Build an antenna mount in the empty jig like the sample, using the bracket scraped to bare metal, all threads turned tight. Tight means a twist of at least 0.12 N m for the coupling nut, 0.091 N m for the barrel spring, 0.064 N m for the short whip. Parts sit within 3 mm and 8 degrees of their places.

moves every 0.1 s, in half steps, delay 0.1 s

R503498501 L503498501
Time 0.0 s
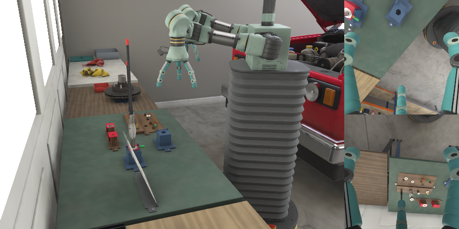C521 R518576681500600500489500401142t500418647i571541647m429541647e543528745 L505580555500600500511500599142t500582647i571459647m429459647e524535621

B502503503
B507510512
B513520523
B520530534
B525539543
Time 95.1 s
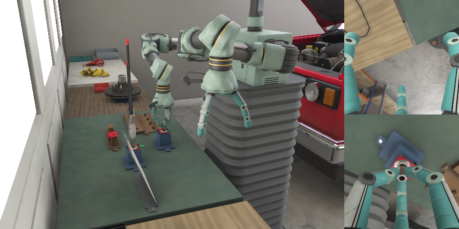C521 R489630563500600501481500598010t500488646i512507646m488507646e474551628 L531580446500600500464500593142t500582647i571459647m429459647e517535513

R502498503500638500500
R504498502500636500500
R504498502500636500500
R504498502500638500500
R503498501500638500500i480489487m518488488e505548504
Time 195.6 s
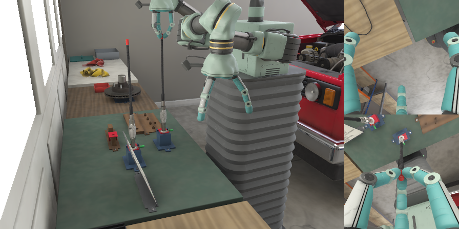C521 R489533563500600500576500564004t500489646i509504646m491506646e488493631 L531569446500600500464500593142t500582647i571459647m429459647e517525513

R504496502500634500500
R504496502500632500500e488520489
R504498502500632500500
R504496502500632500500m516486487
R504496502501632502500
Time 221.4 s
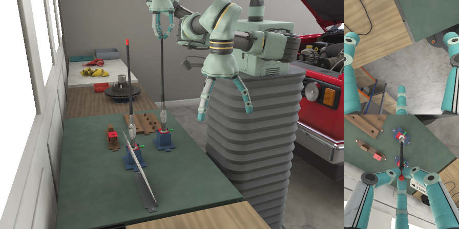C521 R489534563500600500537500407004t500490646i508504646m491506647e484499629 L531569446500600500464500593142t500582647i571459647m429459647e517525513

R503496501500544500500
R504496502500544500500
R504496502500544500500m518484486
R502496503500546500500e495514492
R502496503500542500500
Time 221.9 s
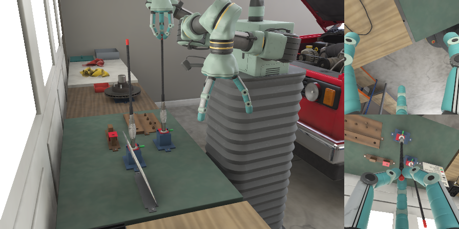C521 R489534563500600500498500400004t500490646i509504646m491506647e483501628 L531569446500600500464500593142t500582647i571459647m429459647e517525513

R504496502500528500500
Ri479494487m517482485
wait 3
Ri478495487
R501494502500502500500
hold
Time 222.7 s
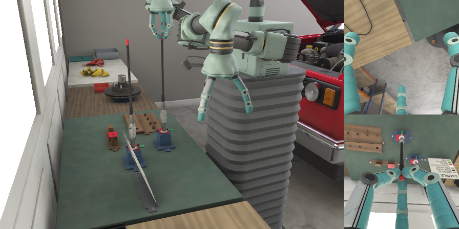C521 R489534563500600500486500401004t500490646i509504646m492507646e483502627 L531569446500600500464500593142t500582647i571459647m429459647e517525513

Ri478496487m516481485
R504494502
hold
hold
R504494502500510500500
R504494502500518500500
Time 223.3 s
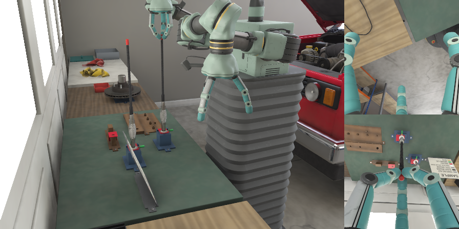C521 R489534563500600500485500401004t500490646i509504646m491506646e483502627 L531569446500600500464500593142t500582647i571459647m429459647e517525513

R504494502500516500500
Ri478497487m516480485
hold
hold
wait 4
R504492502500510500500
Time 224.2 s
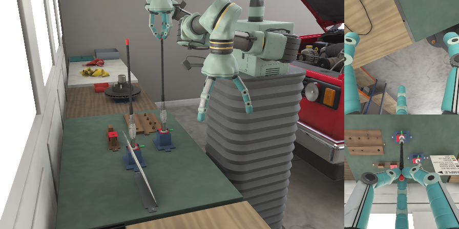C521 R489534563501600500477501403004t500490646i509504646m491506646e483503627 L531569446500600500464500593142t500582647i571459647m429459647e517525513

R504492502500518500500
R504494502498518501500i478498487m516479484
hold
hold
hold
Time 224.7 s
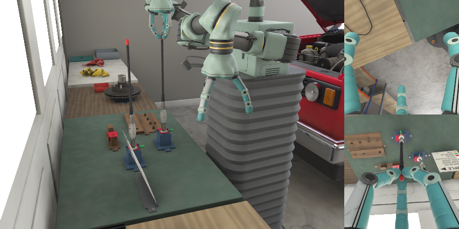C521 R489533563500600500468500405004t500490646i509504646m491506646e482503627 L531569446500600500464500593142t500582647i571459647m429459647e517525513

Rt500512494i485495492m515487489
Rt500504498i494500497m504494497
Rt500499500i500501500m499500500
Rt500498500i501502500m498500500
Rt500497500i502502500m497501500
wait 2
Ri501501500m499500500
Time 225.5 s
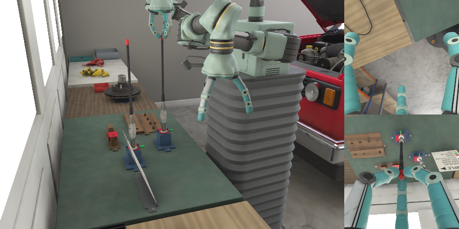C521 R489533563500600500468500405012t500486647i512506647m488508647e483503627 L531569446500600500464500593142t500582647i571459647m429459647e517525513

Ri501501500
Rt500499500i501502500
R502496503m499500500
R502486503
R502476503501500502500
R504470502
R504472502
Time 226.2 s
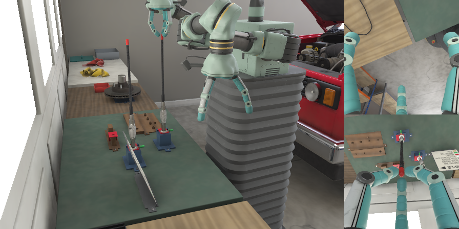C521 R489530563500600500468500405014t500485647i513508647m487508647e484500627 L531569446500600500464500593142t500582647i571459647m429459647e517525513

R504480502
hold
hold
hold
hold
hold
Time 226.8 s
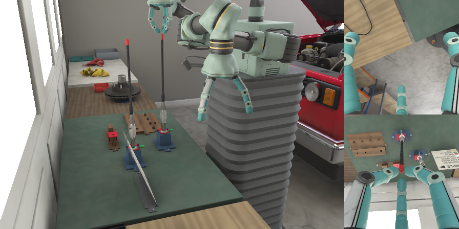C521 R489528563500600500468500405014t500485647i513508647m487508647e485498627 L531569446500600500464500593142t500582647i571459647m429459647e517525513

hold
R501500502
hold
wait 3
R505490504t500492500i507504500m493504500
R508480509499500498500t500483500i514508500m486508500
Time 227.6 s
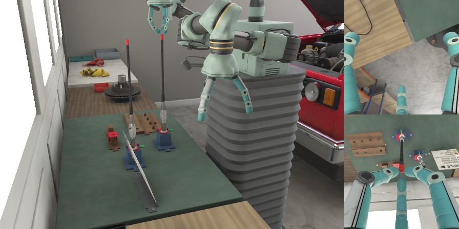C521 R489528563500600500468500405014t500485647i513508647m487508647e485498627 L531569446500600500464500593142t500582647i571459647m429459647e517525513

R521476525t500483500i515508500m485508500
R535478544
R552484567i505503500
R562490584
R567494588
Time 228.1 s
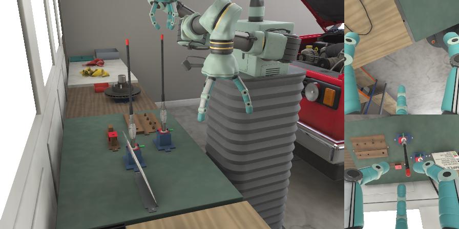C521 R496524571500600500468500405049t500467647i528516647m472516647e485496635 L531569445500600500464500593142t500582647i571459647m429459647e517525513

R564494582
R551494565
R536496546
R519498523
hold
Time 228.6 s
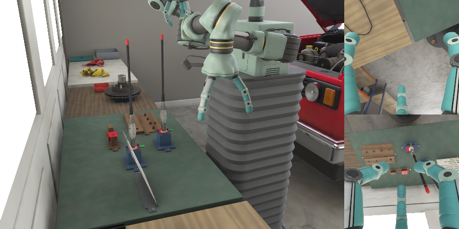C521 R507523587500600499468499405050t500467647i528516647m471516647e485498644 L531569446500600500464500593142t500582647i571459647m429459647e517525513

hold
hold
hold
hold
hold
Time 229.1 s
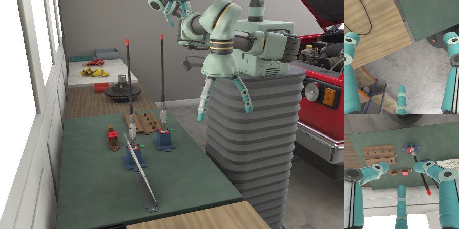C521 R507523587500600500468500405050t500467647i528516647m471516647e485498644 L531569446500600500464500593142t500582647i571459647m429459647e517525513

hold
hold
hold
hold
hold
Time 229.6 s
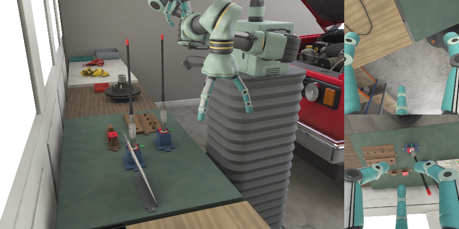C521 R507523587500600500468500405050t500467647i528516647m471516647e485498644 L531569446500600500464500593142t500582647i571459647m429459647e517525513

done
